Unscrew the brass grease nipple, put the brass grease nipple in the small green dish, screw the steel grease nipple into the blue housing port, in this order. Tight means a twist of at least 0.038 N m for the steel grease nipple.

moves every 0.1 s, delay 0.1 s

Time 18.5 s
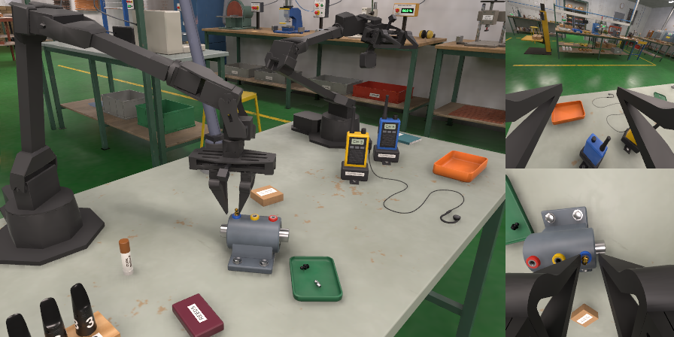C522 R489592418499600505408497539021 L607533546546526415413493451066

R503492500500570501500
R503492500500571501500
R503492500499571502500
R503493500499571502500
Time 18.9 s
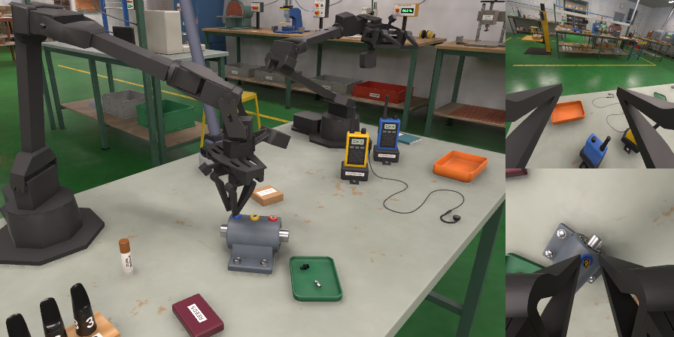C522 R490592418499600506467494594021 L607533546546526415413493451066

R503493500499571502500
R504493500499571501500
R504493500500571501500
R504493500500570501500
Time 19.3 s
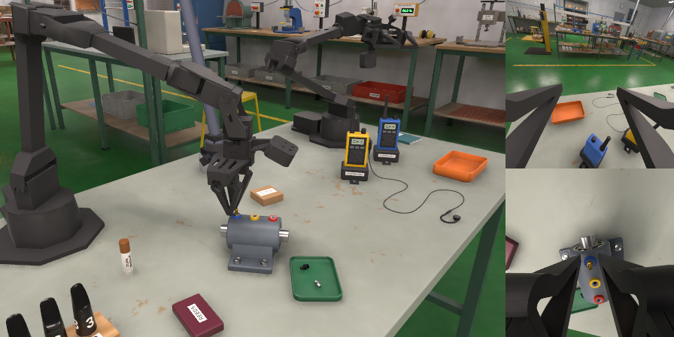C522 R489592417498600505549496587021 L607533546546526415413493451066

R503492500500571501500
R503493500499571501500
R503493500499571502500
R503493500499571502500
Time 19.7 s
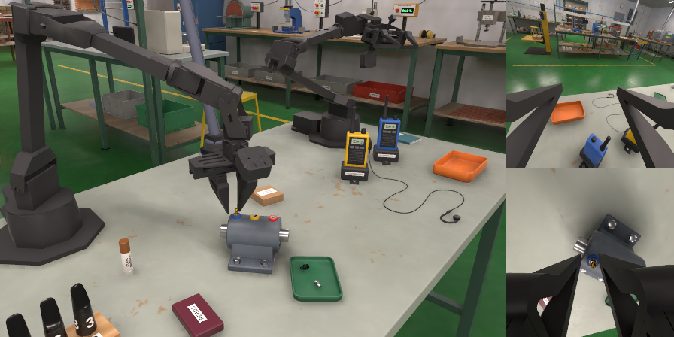C522 R490592418499600505598500522021 L607533546546526415413493451066

R503493500500570502500
R503493500500570501500
R504493500499570501500
R503492500499571501500
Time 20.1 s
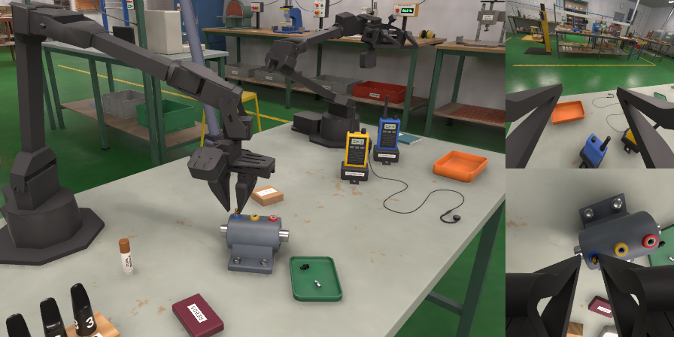C522 R489592418499600506582504442021 L607533546546526415413493451066

R503492500499570502500
R503492500500561501500
R503492500500550500500
R503492500500532499500
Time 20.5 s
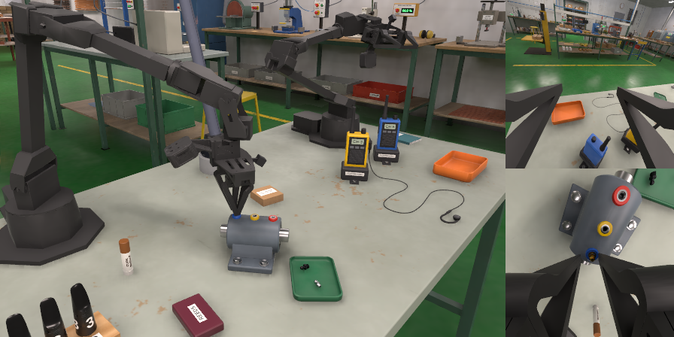C522 R489592418498600505517506402021 L607533546546526415413493451066

hold
hold
R503493500499502498479
hold
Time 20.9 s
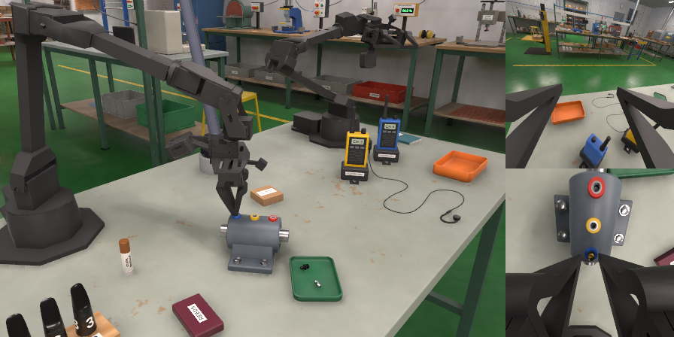C522 R489592418498600506497506400021 L607533546546526415413493451066

hold
hold
hold
hold
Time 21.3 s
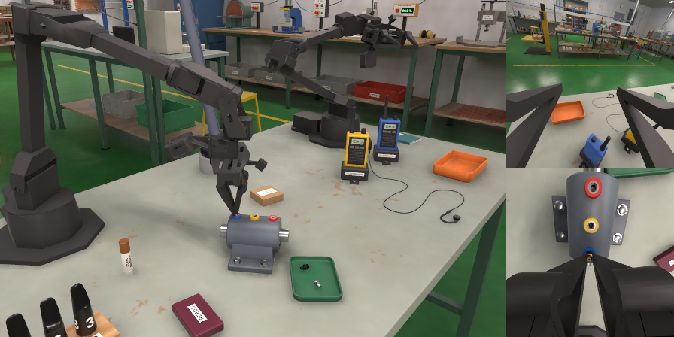C522 R489592417498600505496505400007 L607533546546526415413493451066

R503492501500498497500
R503492500500485497500
R504492498500468496500
R504492497501451495500
R505492497501439494500
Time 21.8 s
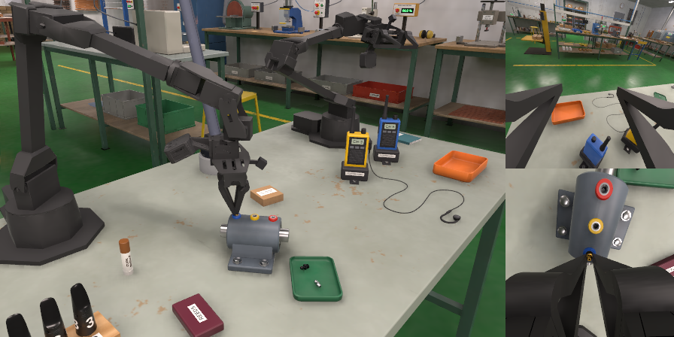C522 R489592417499600505526505404007 L607533546546526415413493451066

R506491497500433494500
R506491497500430494500
R507491498500430494500
R507492499500429494500
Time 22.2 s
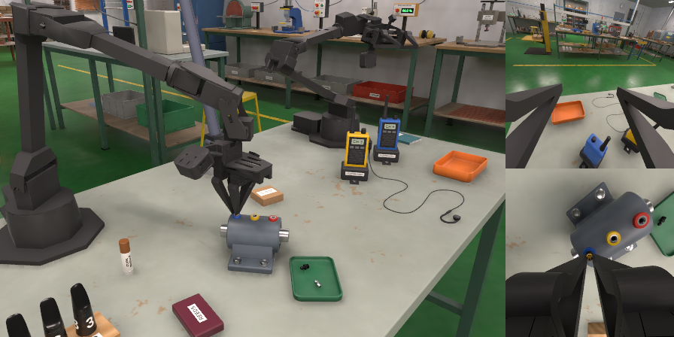C522 R490592416499600505588503453007 L607533546546526415413493451066

R507492500500429495500
R507492502500428495500
R507492503500428495500
R507492503500428494500
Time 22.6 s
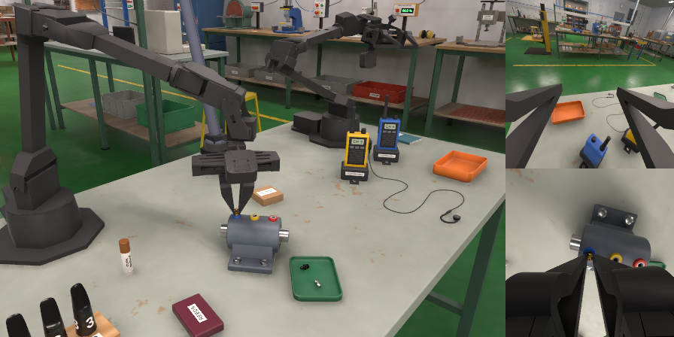C522 R491592416499600505594499534007 L607533546546526415413493451066

R506492504500428494500
R505492504500429495500
R504492504499429495500
R504492505499428495500
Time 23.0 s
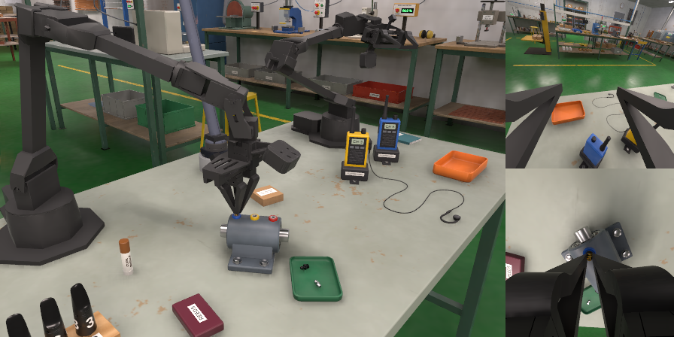C522 R492592416499600506547495588006 L607533546546526415413493451066

R502491505499428495500
R501491505499428494500
R500491504500429494500
R499491504500429494500
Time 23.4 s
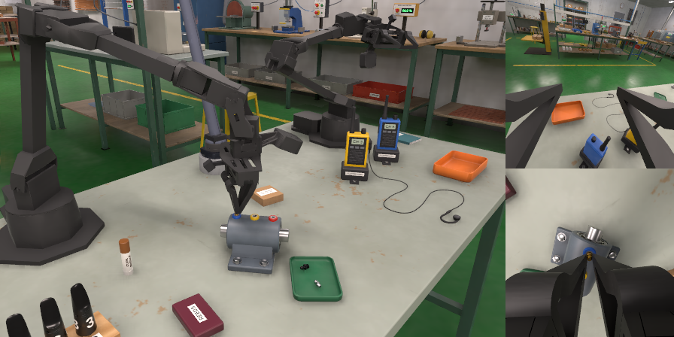C522 R492592418499600505456495590007 L607533546546526415413493451066

R499491503500429494500
R499491502499429494500
R498491501499429494500
R498491500499429494500
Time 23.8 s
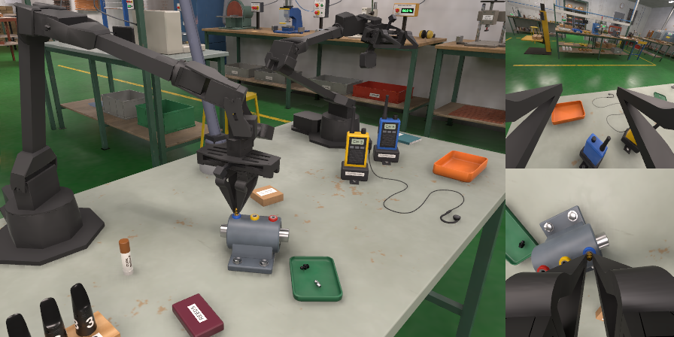C522 R491592418499600506404497527006 L607533546546526415413493451066

R498491499499429493500
R499491498499429493500
R499491497500429493500
R500491497500431494500
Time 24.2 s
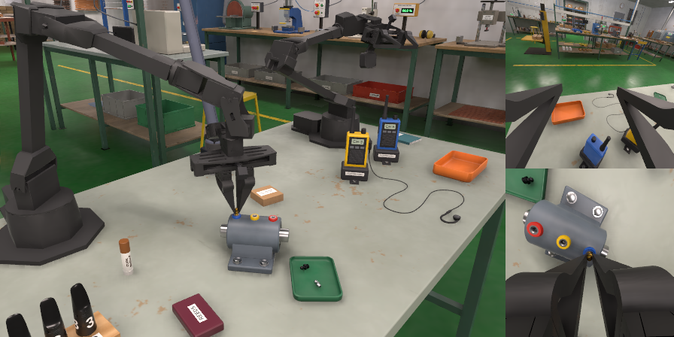C522 R490592418499600505416502446006 L607533546546526415413493451066

R501491496500439494500
R501491497500451494500
R502491497500469495500
R502491498500484496500
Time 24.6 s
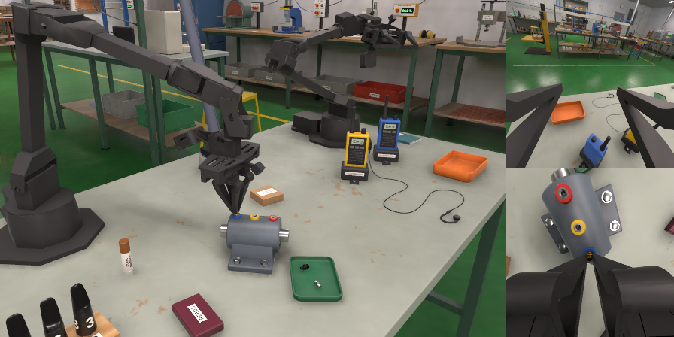C522 R489592418498600506463504407007 L607533546546526415413493451066

hold
hold
R503492499500514498515
R503493500499530499500
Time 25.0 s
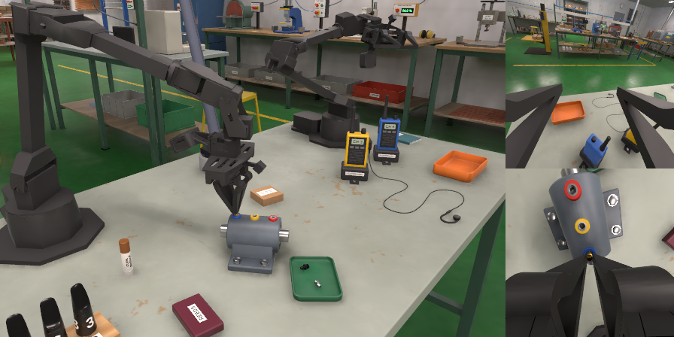C522 R489592418498600506465505407012 L607533546546526415413493451066

R504493500499549500500
R503493500499561501500
R503493500500567501500
R503493500500570501500
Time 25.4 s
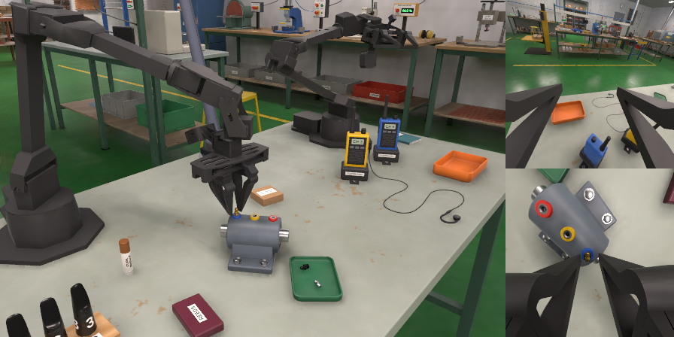C522 R490592418499600505415502447021 L607533546546526415413493451066

R503493500500570501500
R502493500500571502500
R502494500500571502500
R502494500499571502500
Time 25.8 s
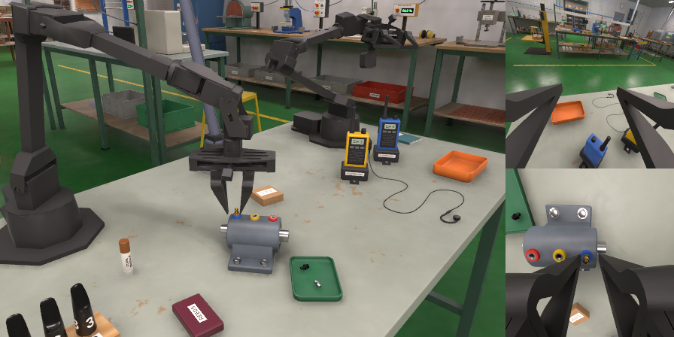C522 R490592418499600506404497527021 L607533546546526415413493451066

R502494500499571502500
R502494500499571502500
R502494501500571502500
R502494501500571502500
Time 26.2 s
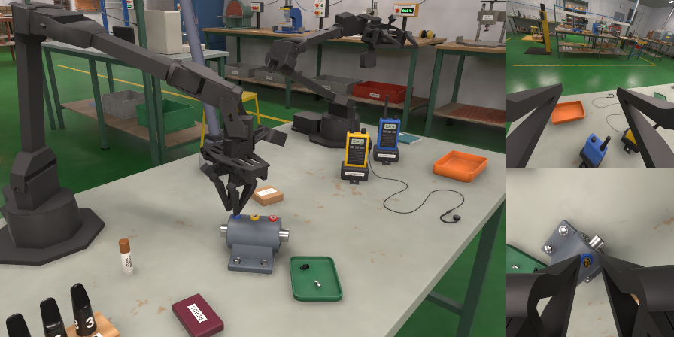C522 R490592417499600505457495590021 L607533546546526415413493451066

R502494501500571502500
R502494500500571502500
R502494500500571502500
R502494500500571502500
